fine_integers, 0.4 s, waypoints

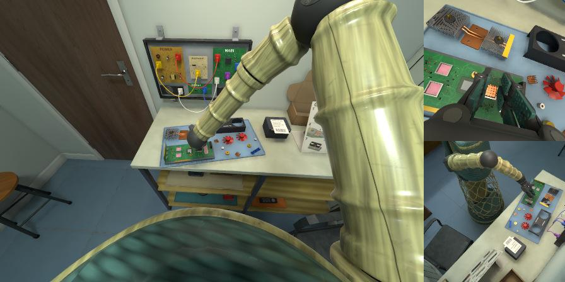R 623 243 72, 54 24 -81, 41 -91 1, 22. Camera 127 22 680, 65 18 -74, 27 -96 0
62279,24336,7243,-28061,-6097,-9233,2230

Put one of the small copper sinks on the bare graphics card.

62279,24333,6649,-28034,-6102,-9232,1956
